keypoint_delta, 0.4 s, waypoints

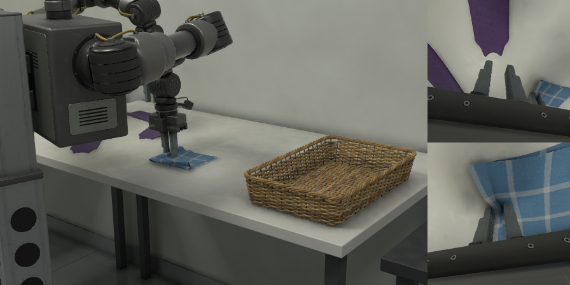R -141 577 1836, 5 100 -3, 82 -6 -57, 18. L -211 456 2047, 0 100 0, 86 0 -50, 22. Base. Camera 590, 0 29 96, 100 2 0

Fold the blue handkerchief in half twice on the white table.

R500502501517501485498500499 L500500500 B500500500
